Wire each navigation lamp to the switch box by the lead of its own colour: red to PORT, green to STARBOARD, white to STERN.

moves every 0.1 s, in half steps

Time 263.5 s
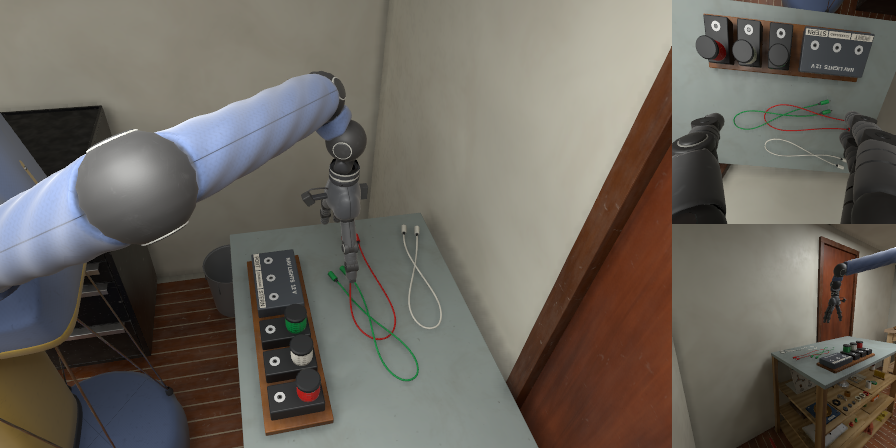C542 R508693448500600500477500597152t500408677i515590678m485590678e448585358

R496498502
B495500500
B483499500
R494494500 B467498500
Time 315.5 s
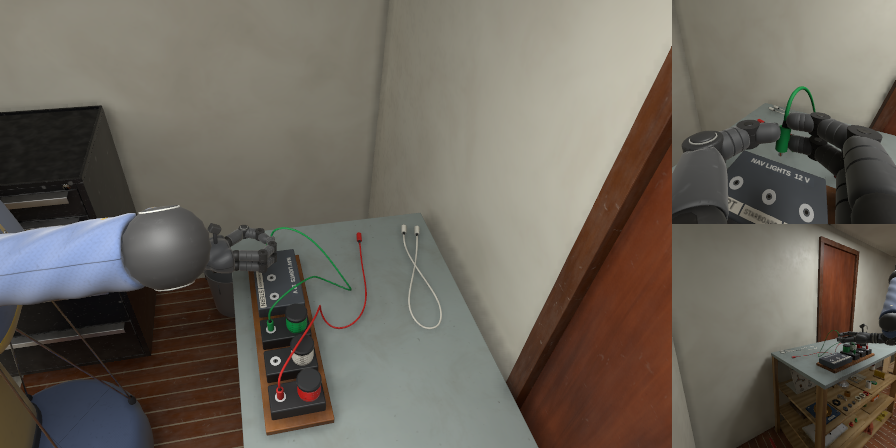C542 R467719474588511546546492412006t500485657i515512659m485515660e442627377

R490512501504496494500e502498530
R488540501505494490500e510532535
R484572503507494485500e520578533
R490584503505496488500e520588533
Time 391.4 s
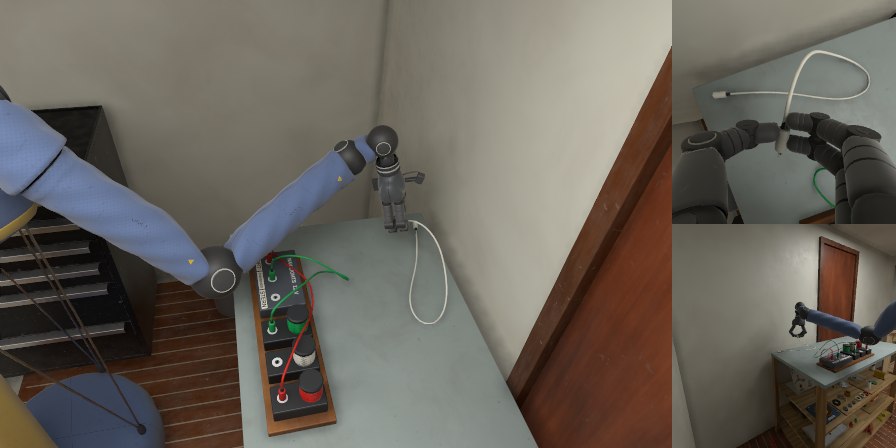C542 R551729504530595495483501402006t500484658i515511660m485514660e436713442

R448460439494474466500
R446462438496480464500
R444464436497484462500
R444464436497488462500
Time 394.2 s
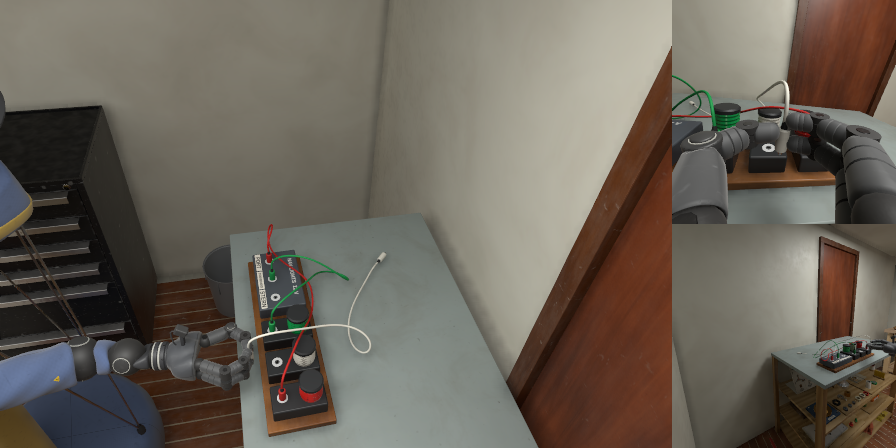C542 R461736405600501505505492400006t500484658i515511660m485514660e304691331

R570528529500494496500e575538505
R550514527498508500500e546550529
R527504518498514504500e518546535
R511498509500512504500
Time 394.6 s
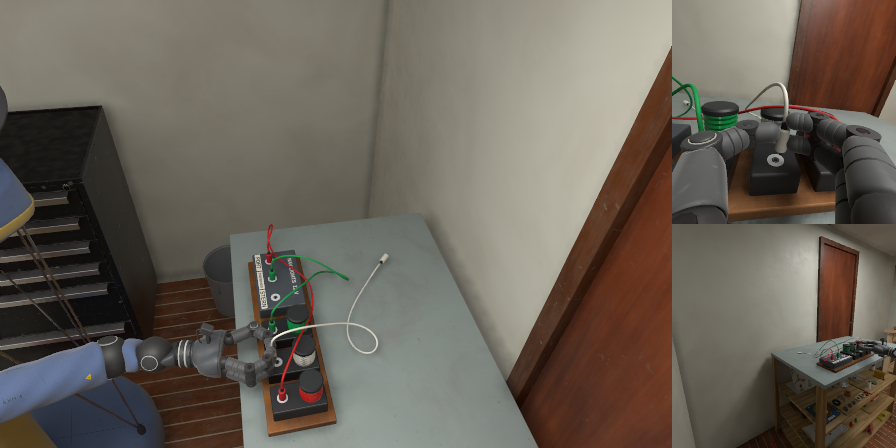C542 R473741409600500503503492400006t500484658i515511660m485514660e314700335

hold
hold
hold
hold
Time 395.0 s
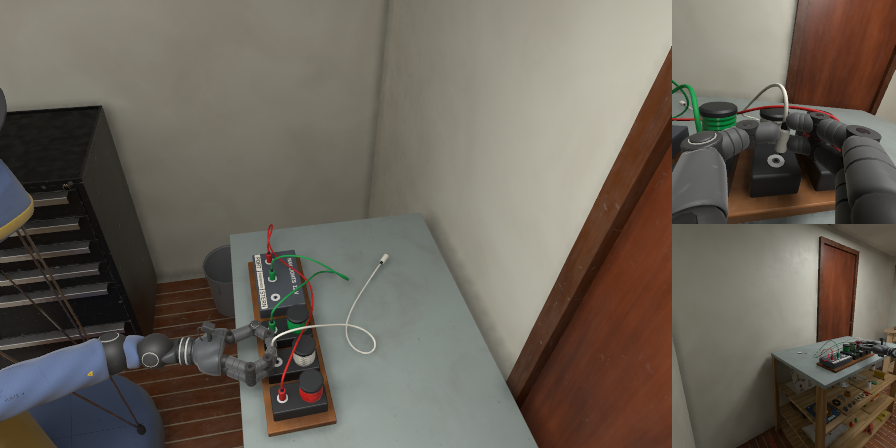C542 R474741409600500502502492400006t500484658i515511660m485514660e314702337

hold
R498498504500502500500
hold
hold
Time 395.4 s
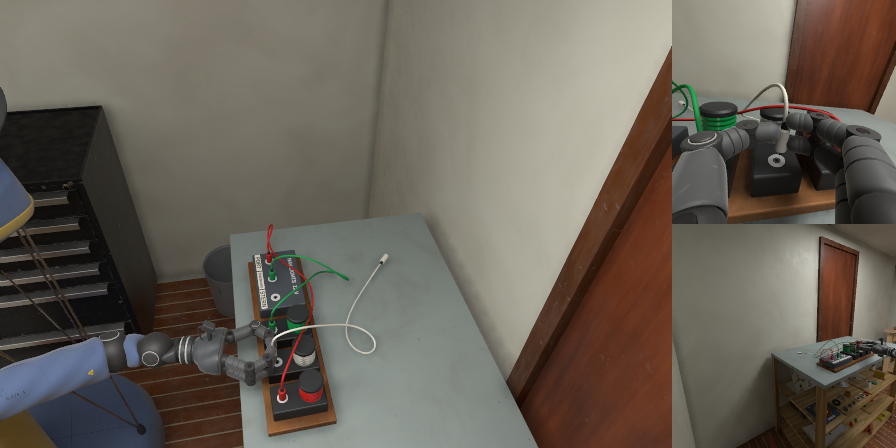C542 R474741409600501501501492400006t500484658i515511660m485514660e314702338

hold
hold
R500498504
R503500508
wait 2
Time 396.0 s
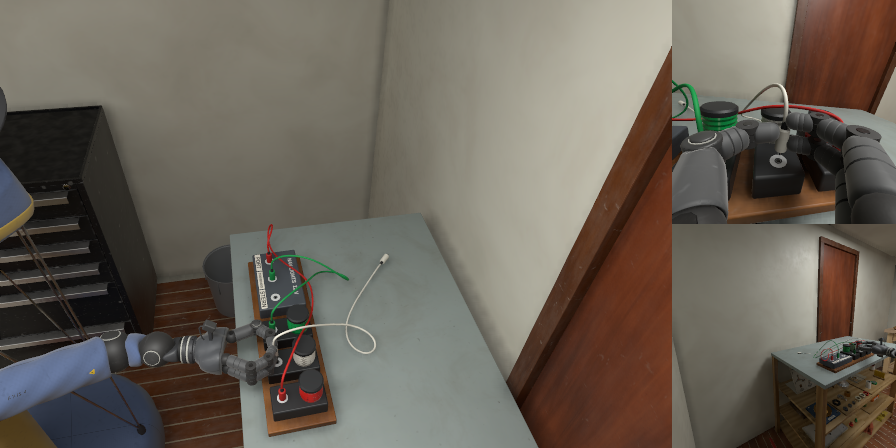C542 R474741410600501501501492400006t500484658i515511660m485514660e314703338

hold
R500504504
R502510506498500500500
R503512508
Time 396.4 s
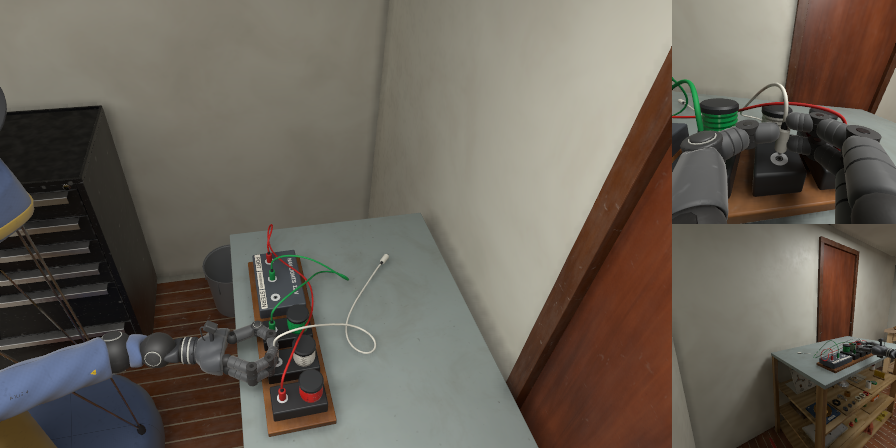C542 R474742410600501501501492400006t500484658i515511660m485514660e314704339

R502510506
R500508504
R500506502
R502504502
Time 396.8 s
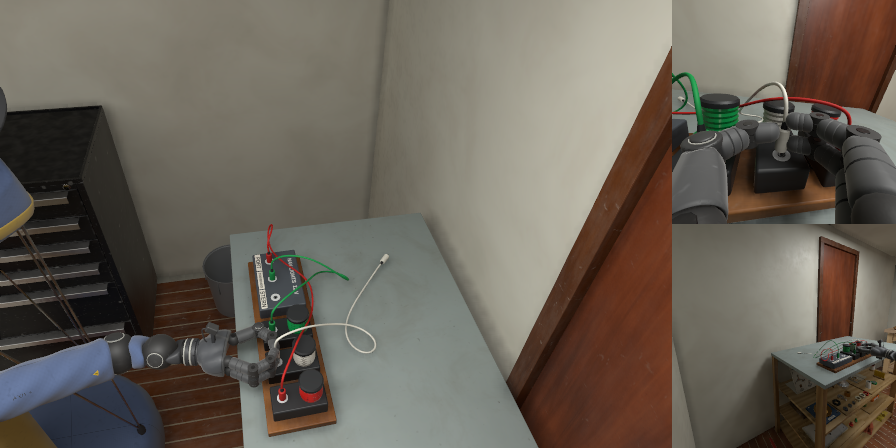C542 R475745411600501501501491400006t500484658i515511660m485514660e315705340

R502504502
R502504502
R500504504
R500506504
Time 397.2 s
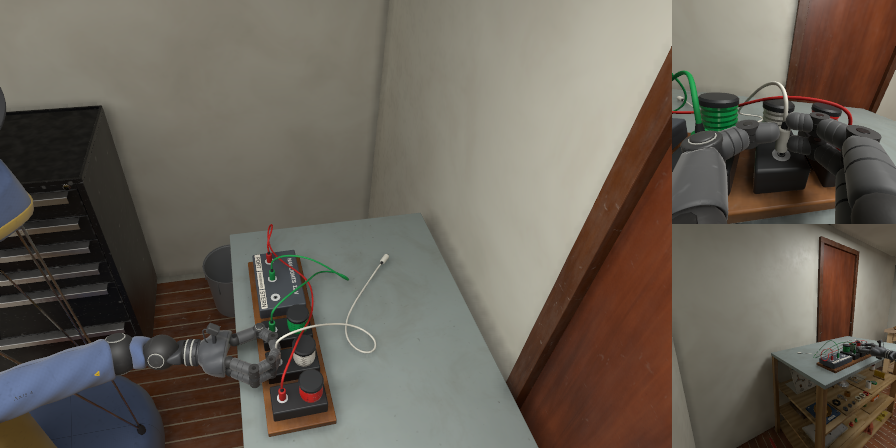C542 R475745411600501501501491400006t500484658i515511660m485514660e315705340

hold
hold
R500510504t500518489i500485492m500483491
R498514504t500520487i500483490m500481489
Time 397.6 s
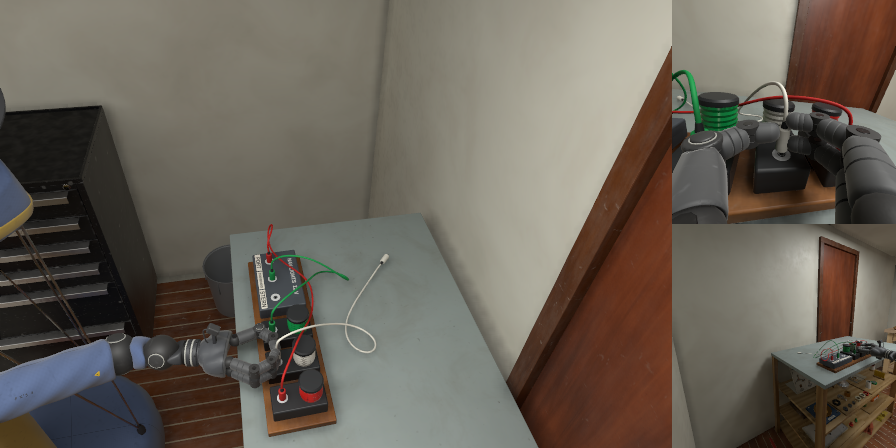C542 R475745411600501501501491400006t500484658i515511660m485514660e315705340

R498518502t500521487m500480489
R500518504
R500518504
R498516504
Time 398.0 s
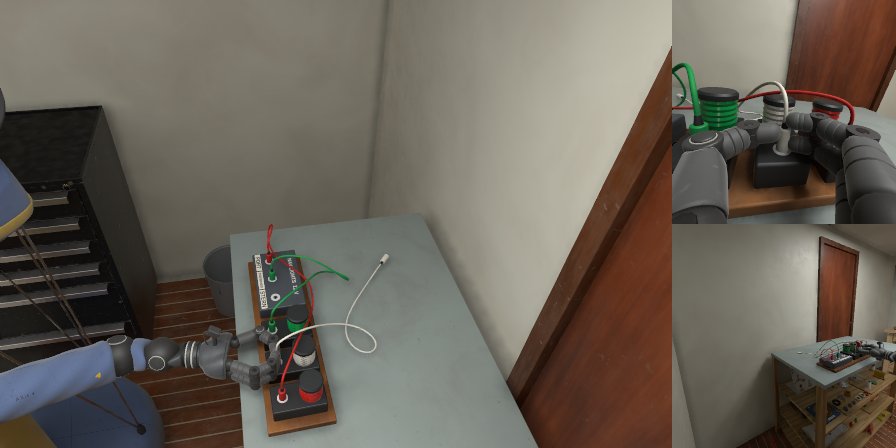C542 R475747411600501501501491400005t500485657i515511660m485515661e315706341

R498514504
hold
R500508504
R500502504
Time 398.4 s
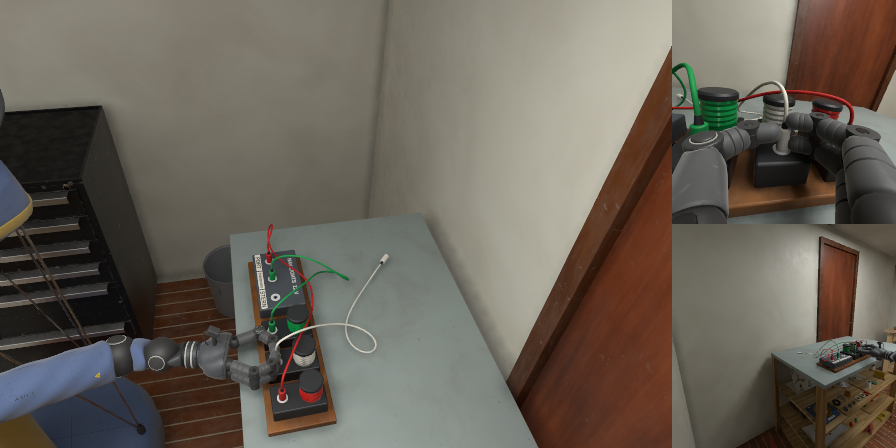C542 R475747411600501501501491400005t500485657i515511660m485515661e315706341

hold
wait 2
Rt500514491i500489493m500485492
Rt500503497i500500497m500496496
Rt500495501i500508500m500504499
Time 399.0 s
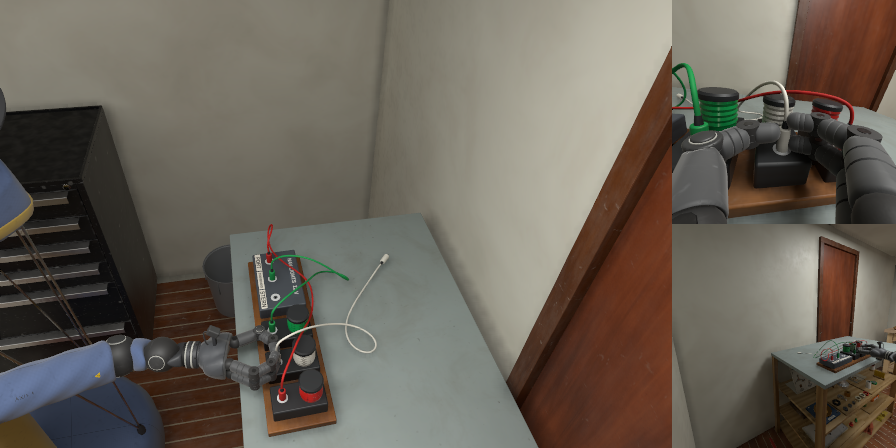C542 R475747411600501501501491400008t500484657i515513659m485516661e315706341

Rt500494501i500508500m500505499
Rt500493502i500508501m500505500
Rt500496501i500503501
Rt500499500m500501500
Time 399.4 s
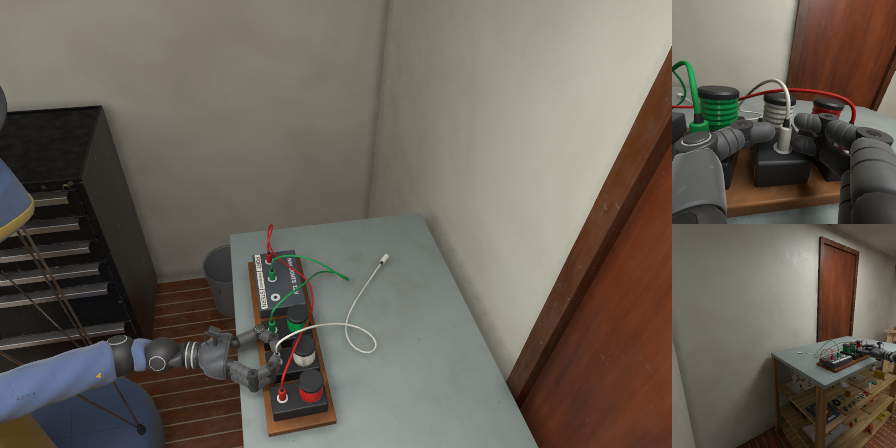C542 R475748411600501501501491400020t500478659i515521660m485520660e315706341

R496496502t500499500i500501500m500501500
R488496503
R476494504
R464490502e479484489
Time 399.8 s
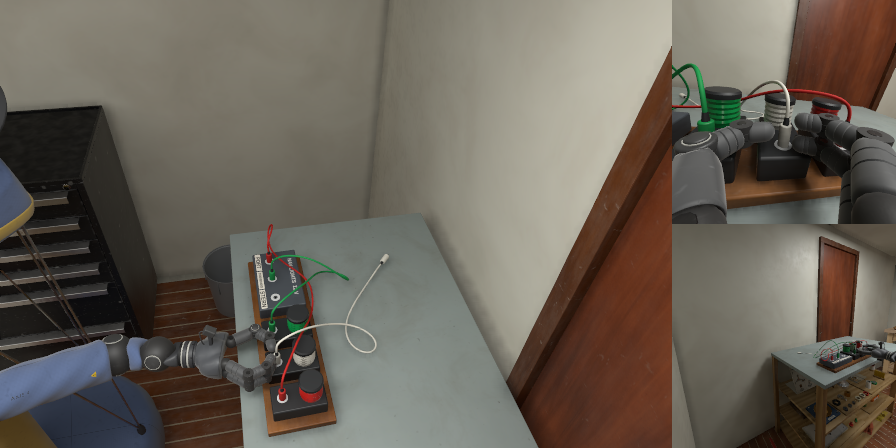C542 R473747411600501501501491400022t500477659i515521660m485521660e313705341

R456488501
R462486501
R472488502
R486492503
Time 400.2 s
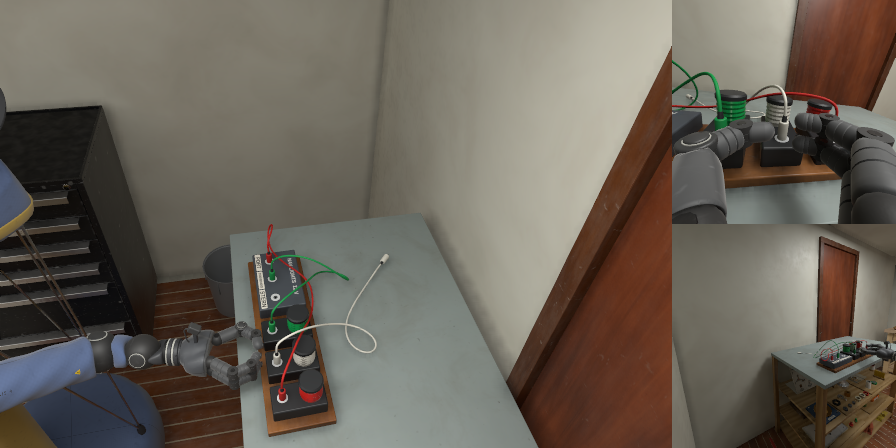C542 R465744411600501501501491400022t500477659i515521660m485521660e307702340

hold
hold
hold
hold
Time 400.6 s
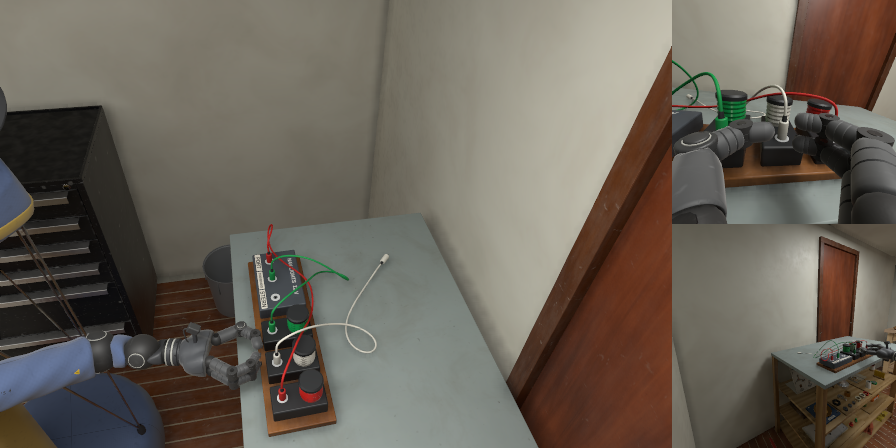C542 R465745411600501501501491400022t500477659i515521660m485521660e307702340

B497503500
B489512500
B479524500
B471533500
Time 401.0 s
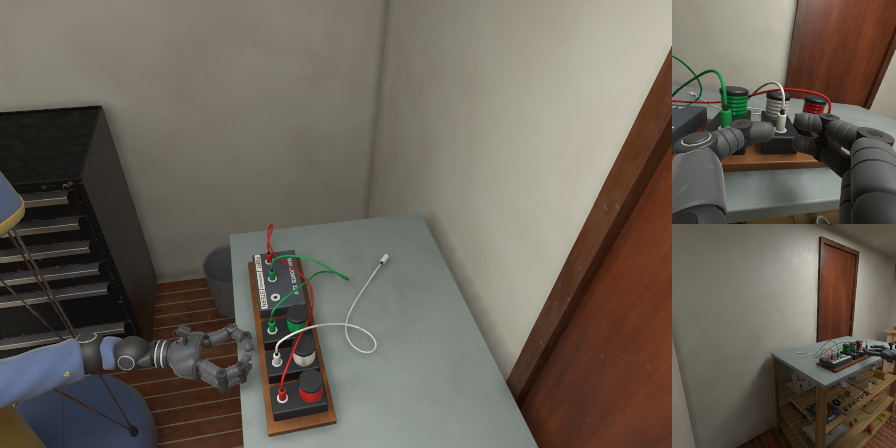C542 R457745409600501501501491400022t500477659i515521660m485521660e300702338

B469535500
B473530500
B482521500
hold
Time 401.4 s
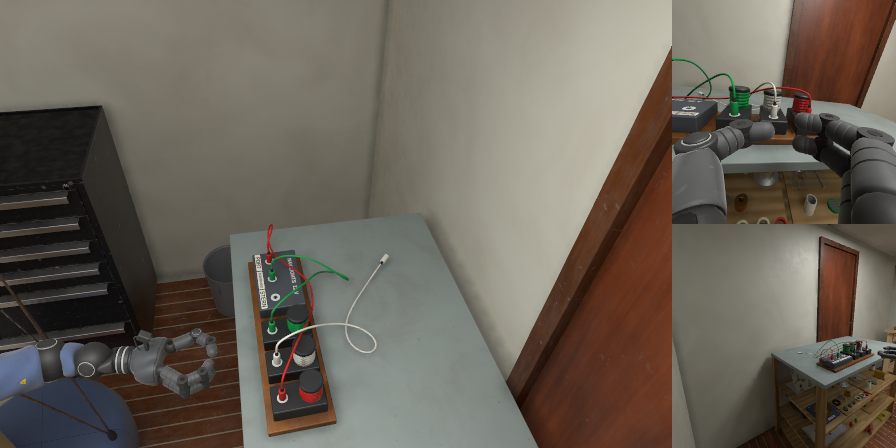C542 R440744405600500501501492400022t500477659i515521660m485521660e284702334

hold
hold
hold
hold
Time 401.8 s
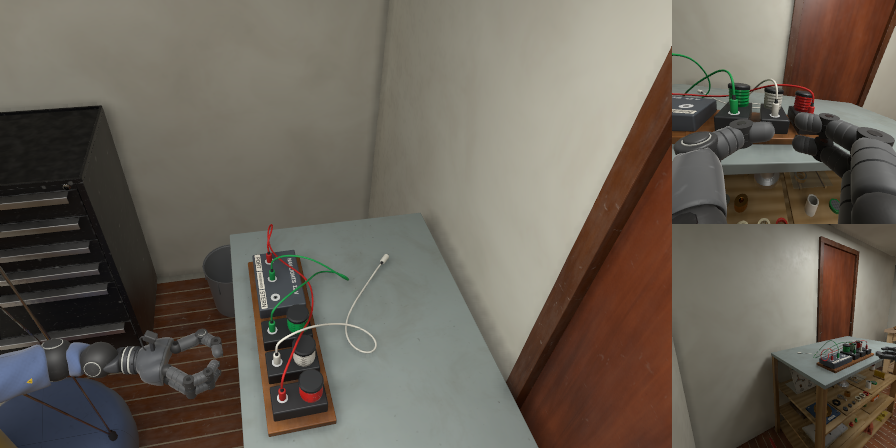C542 R443745406600501501501491400022t500477659i515521660m485521660e284702334

R490492501
hold
hold
R518490505500498504500t500499500i500501500m500501500
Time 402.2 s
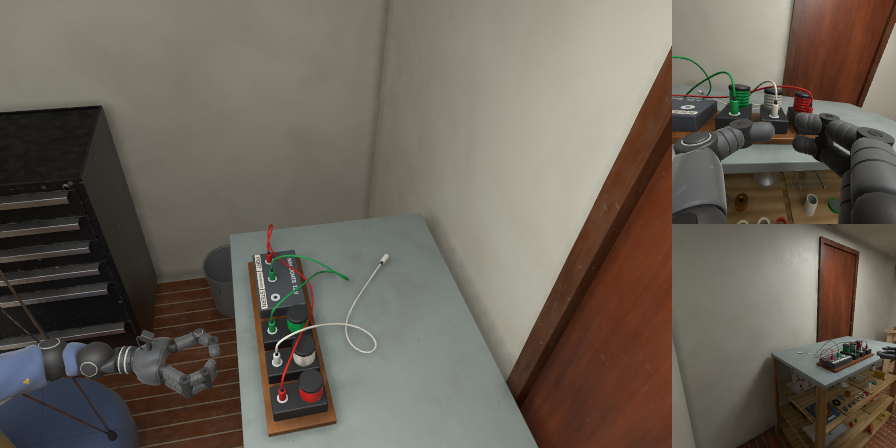C542 R442744405600501501501491400022t500477659i515522660m485521660e284702334

R532478504500498506500t500490500i500510500m500510500
R548464503499500510500
R558452502499504514500
R569436505501512516500e562518500
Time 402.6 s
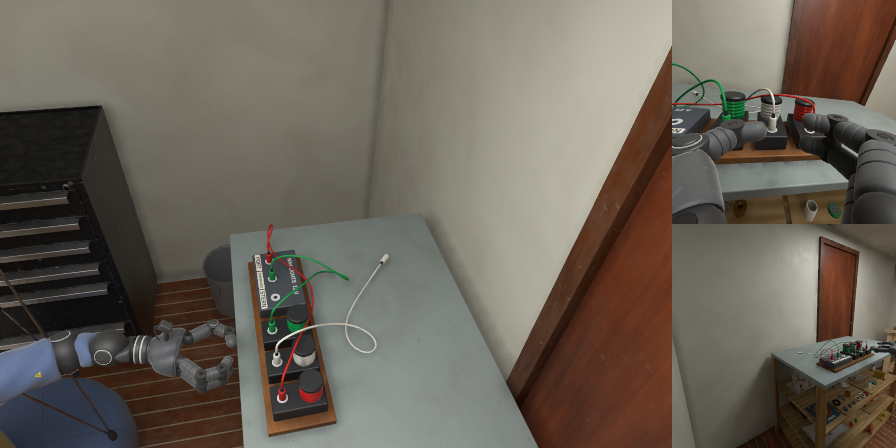C542 R453737405600509500500492400041t500468659i515531660m485531660e291701331

R575424507501522518500e576544525
R577424513501530518500e609564543
R575434519503532518500e644570556
R586446530505526518500e655570570
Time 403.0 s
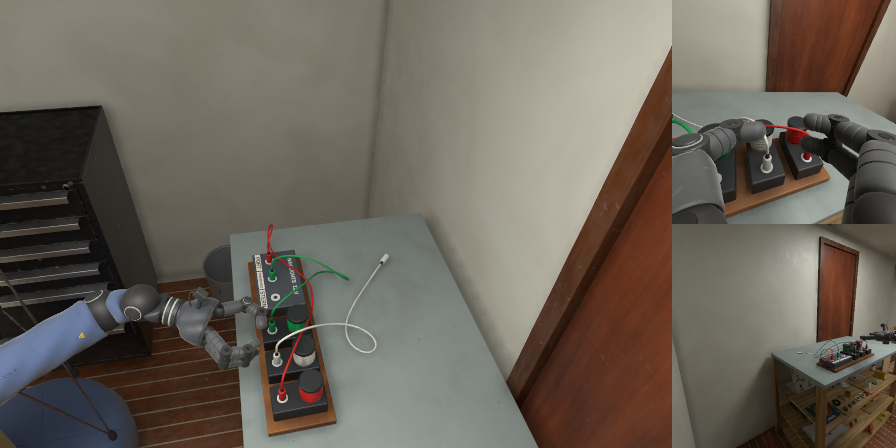C542 R467724407596520483484492402042t500467659i515531660m485531660e313712338

R601458541505518520500e646566580
R605470547505508522500e620558590
R599480547507500522500e607536569
R595488548507496520500e609510543
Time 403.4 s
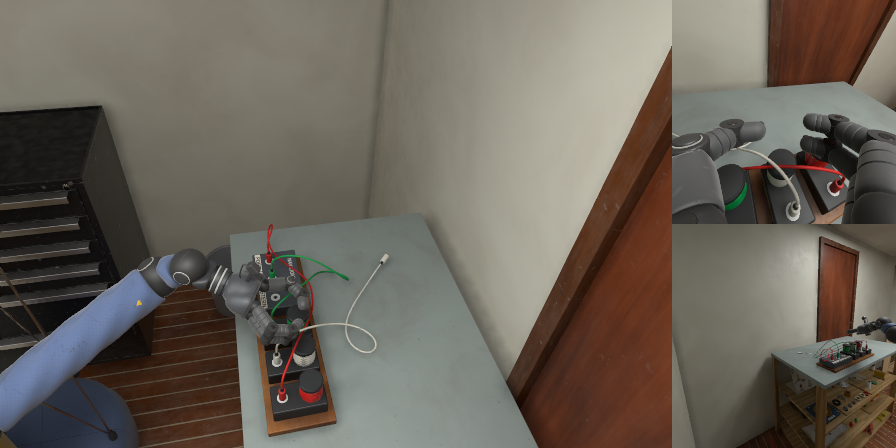C542 R489718415591535478479494402042t500467659i515531660m485531660e339723354

R602490553505494522500e616496532
R602492555505494522500e605498545
R594494556505496522500e589512566
R586498558508498524500e578524593
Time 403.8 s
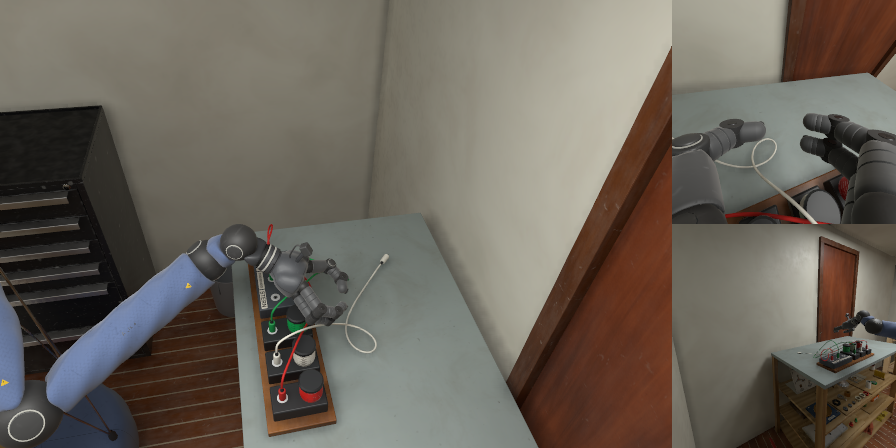C542 R513718428584551483482496402042t500467659i515531660m485531660e363723364

R585500564508502526500e587518606
R585502572508506528500e604506617
R581504579508512530500e626486618
R576508581510518531500
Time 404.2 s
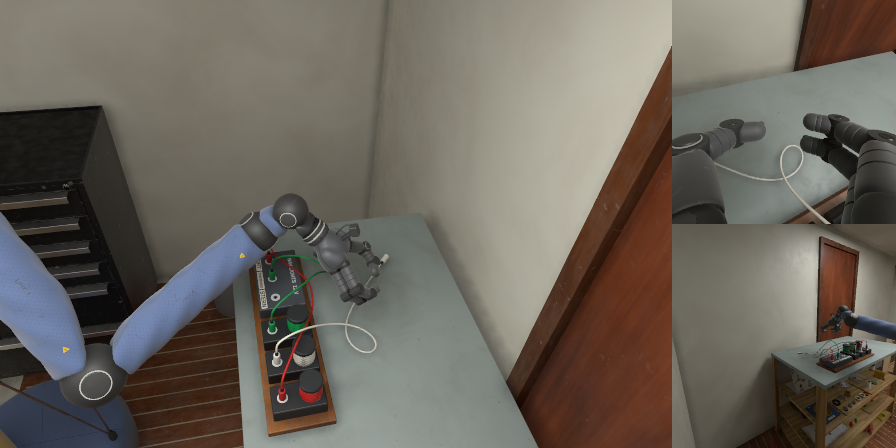C542 R531720444571568481476497403042t500467659i515531660m485531660e388720382

R566508580512524529500
R553506575512528527500e608450591
R543506569514530527500e585462601
R535508566514532525500e568472610
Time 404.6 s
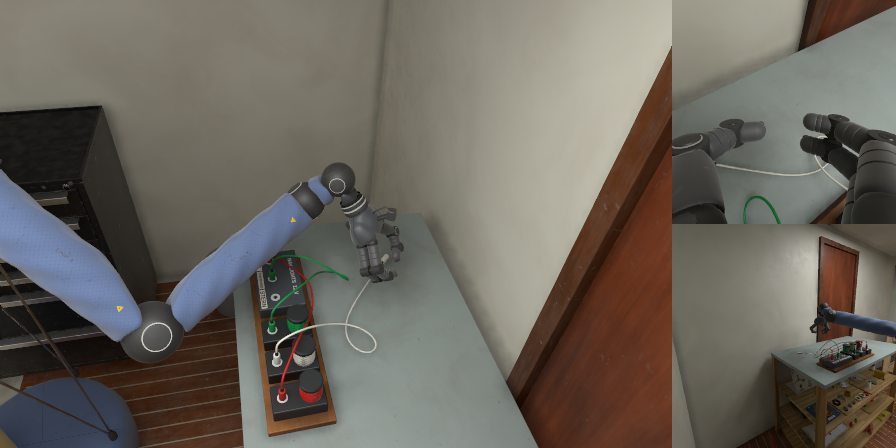C542 R543724459550582474456498410042t500467659i515531660m485531660e413708399

R531512568516532523500
R527514566515534521500
R523516567517536519500
R521516567517538517500
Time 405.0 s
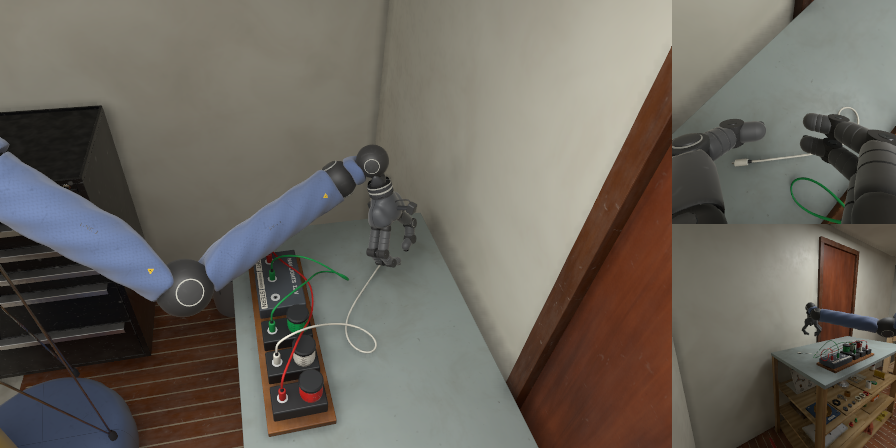C542 R548728472532591473437499422042t500467659i515531660m485531660e425701421

R517522569519542517500
R515526571521548515500
R509532574523554512500
R503536574523560510500
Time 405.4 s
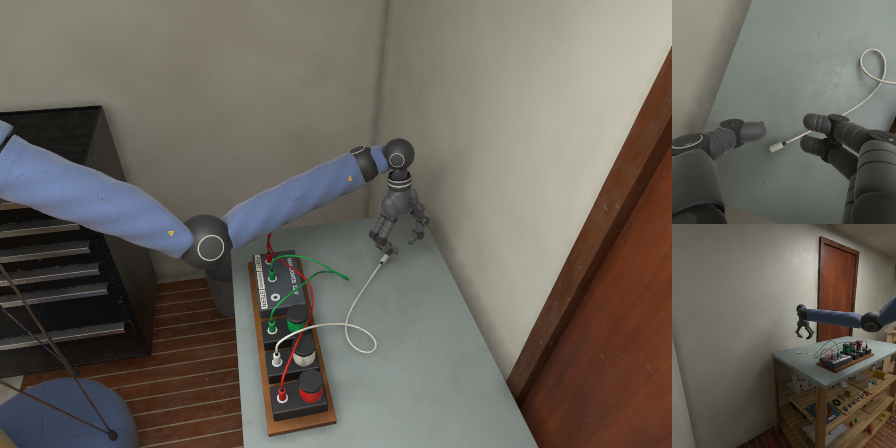C542 R551736489509598481411500454042t500467659i515531660m485531660e432692446

R493542569523566508500
R484544557522572505500
R479542542520572501500e498466586
R476538530516568499500e499464580
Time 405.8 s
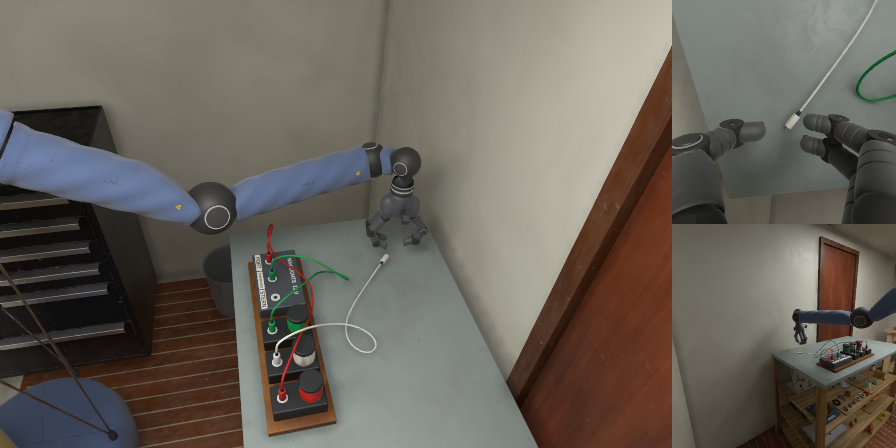C542 R549745500499600493400499498042t500467659i515531660m485531660e433685465

R475530520512560497500e498470564
R473524514508550497500e491486547
R478514505506538498500
R484508501504528498500
